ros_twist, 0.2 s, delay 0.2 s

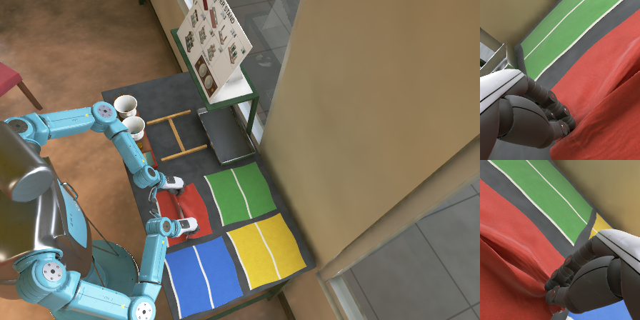R 492 -122 41, 1 0 -100, 100 0 1, 0, tips 13 42 124, 21 51 125, 4 54 124. L 502 67 15, 0 0 -100, -100 0 0, 0, tips 14 -53 121, 24 -54 125, 4 -59 123. Base. Camera 347 -605 1500, 28 42 -86, 91 -39 10

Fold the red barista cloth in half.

right_twist: {linear: {x: 0.000, y: 0.000, z: 0.000}, angular: {x: 0.00, y: 0.00, z: 0.00}}
right_gripper: {position: 0.000}
right_thumb: {thumb_x: 0.000, thumb_y: 0.000, thumb_z: 0.000}
right_index: {index_x: 0.000, index_y: 0.000, index_z: 0.000}
right_middle: {middle_x: 0.000, middle_y: 0.000, middle_z: 0.000}
left_twist: {linear: {x: 0.005, y: -0.001, z: 0.009}, angular: {x: -0.01, y: -0.02, z: 0.00}}
left_gripper: {position: 0.000}
left_thumb: {thumb_x: 0.000, thumb_y: 0.000, thumb_z: 0.000}
left_index: {index_x: -0.002, index_y: -0.006, index_z: 0.001}
left_middle: {middle_x: 0.000, middle_y: 0.000, middle_z: 0.000}
cmd_vel: {linear: {x: 0.000, y: 0.000}, angular: {z: 0.00}}
